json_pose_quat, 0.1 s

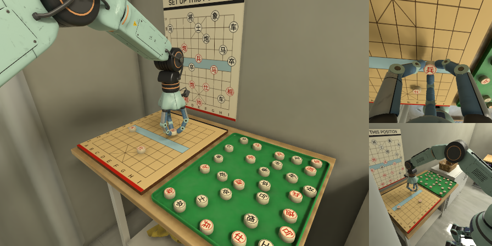R 595 2 61, -1 0 -100, -57 -82 0, 26, tips 0 -21 147, 17 10 146, -20 11 146. Base. Camera 36 -404 413, 76 49 -43, 52 -85 -4
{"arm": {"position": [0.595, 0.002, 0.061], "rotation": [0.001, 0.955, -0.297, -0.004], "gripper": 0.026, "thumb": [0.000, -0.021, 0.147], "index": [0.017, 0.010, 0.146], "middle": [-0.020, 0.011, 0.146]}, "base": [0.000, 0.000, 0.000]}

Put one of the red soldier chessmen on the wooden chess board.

{"arm": {"position": [0.600, 0.048, 0.056], "rotation": [-0.003, 0.954, -0.301, -0.004], "gripper": 0.011, "thumb": [0.000, -0.016, 0.145], "index": [0.013, 0.007, 0.144], "middle": [-0.015, 0.009, 0.144]}}
